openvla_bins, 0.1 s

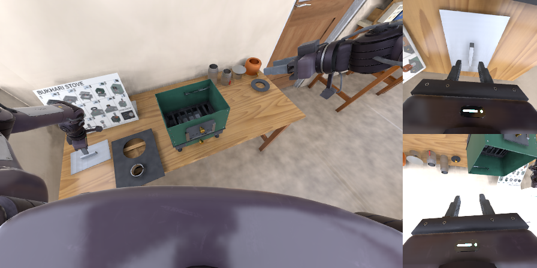R 230 -214 431, -56 -24 79, -73 59 -34, 45. L -635 82 736, -33 61 72, 45 77 -45, 40. Base. Camera 755, 0 -50 -87

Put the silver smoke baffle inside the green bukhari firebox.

128 128 128 128 128 128 105 125 134 135 128 128 128 93 128 128 128
